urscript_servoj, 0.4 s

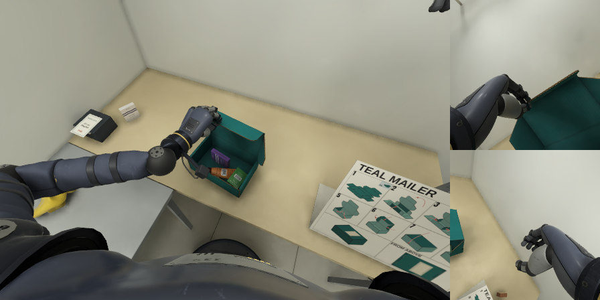R joints 138 65 -97 109 100 -84 33, 469 -281 599, 5 1 -100, 98 21 5, 34, tips 15 22 125, 21 71 125, 4 71 125, -13 71 121, -28 73 109. L joints 36 53 -73 128 -35 -45 87, 499 82 266, 65 -32 -69, -62 30 -73, 0, tips 15 -40 124, 20 -54 125, 4 -54 125, -13 -53 123, -27 -51 109. Torso joints 823. Base. Head 7 58. Camera 118 8 719, 53 7 -85, 12 -99 0
servoj([2.4159, 1.1414, -1.7000, 1.8982, 1.7389, -1.4725, 0.5783]) # right
rq_move(165) # right
set_thumb([0.015, 0.022, 0.125]) # right
set_index([0.021, 0.071, 0.125]) # right
set_middle([0.004, 0.071, 0.125]) # right
set_ring([-0.013, 0.071, 0.121]) # right
set_little([-0.028, 0.073, 0.109]) # right
servoj([0.6209, 0.9212, -1.2655, 2.2346, -0.6098, -0.7876, 1.5195]) # left
rq_move(255) # left
set_thumb([0.015, -0.040, 0.124]) # left
set_index([0.020, -0.054, 0.125]) # left
set_middle([0.004, -0.054, 0.125]) # left
set_ring([-0.013, -0.053, 0.123]) # left
set_little([-0.027, -0.051, 0.109]) # left
set_torso([0.823])
set_base([0.000, 0.000, 0.0000])
set_head([0.1231, 1.0124])

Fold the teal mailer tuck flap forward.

servoj([2.4132, 1.1382, -1.7017, 1.8956, 1.7367, -1.4695, 0.5778]) # right
set_little([-0.029, 0.073, 0.109]) # right
servoj([0.3574, 0.8400, -1.1814, 2.0134, -1.4146, -0.7523, 2.0712]) # left
set_thumb([0.017, -0.061, 0.116]) # left
set_index([0.021, -0.043, 0.121]) # left
set_middle([0.005, -0.049, 0.123]) # left
set_ring([-0.013, -0.047, 0.120]) # left
set_base([0.000, 0.000, 0.0003])
